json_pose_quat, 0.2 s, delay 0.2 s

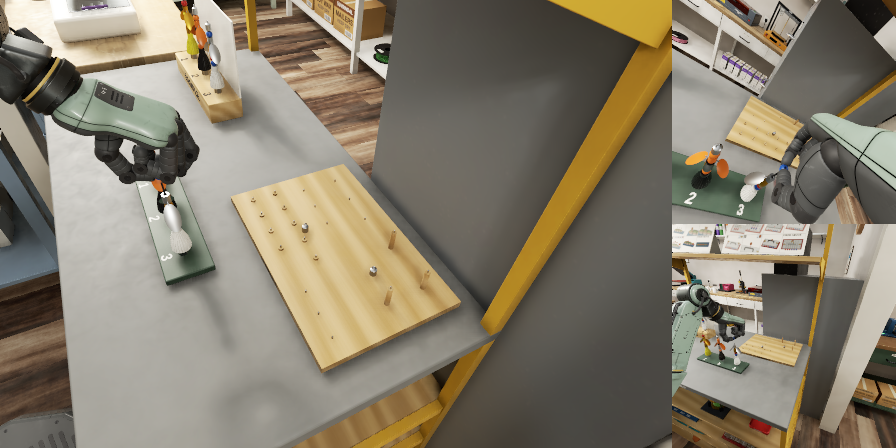R 529 -57 173, 2 -1 -100, 90 -44 3, 0, tips 22 42 128, 25 67 131, 8 54 76, -13 52 67. Base. Camera 408 -553 570, 48 51 -72, 77 -64 6
{"arm": {"position": [0.529, -0.057, 0.173], "rotation": [0.011, 0.849, 0.528, 0.006], "gripper": 0.000, "thumb": [0.022, 0.042, 0.128], "index": [0.025, 0.067, 0.131], "middle": [0.008, 0.054, 0.076], "ring": [-0.013, 0.052, 0.067]}, "base": [0.000, 0.000, 0.000]}

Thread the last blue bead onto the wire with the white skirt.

{"arm": {"position": [0.529, -0.058, 0.171], "rotation": [0.009, 0.849, 0.528, 0.007], "thumb": [0.023, 0.048, 0.126], "index": [0.026, 0.062, 0.128], "middle": [0.008, 0.053, 0.077]}}
